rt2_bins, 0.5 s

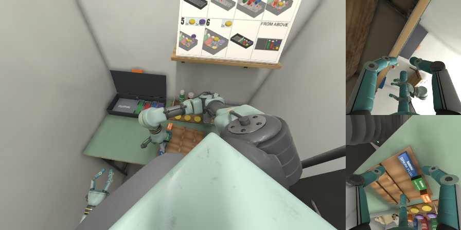R 331 -203 900, -15 -9 -98, 89 -45 -9, 89, tips 0 -53 147, 46 26 147, -46 26 146. L 439 111 812, 66 -75 0, 66 58 49, 33, tips 0 25 147, 21 -12 147, -22 -12 147. Base. Head -42 52. Camera 80 -51 1538, 46 -41 -79, -67 -74 0

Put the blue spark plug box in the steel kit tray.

0 128 128 115 128 128 128 141 128 139 128 119 122 128 137 122 128 128 128 128 128 128 128 195 128 128 128 128 128 128 128 128 128 128 128 128 128 128
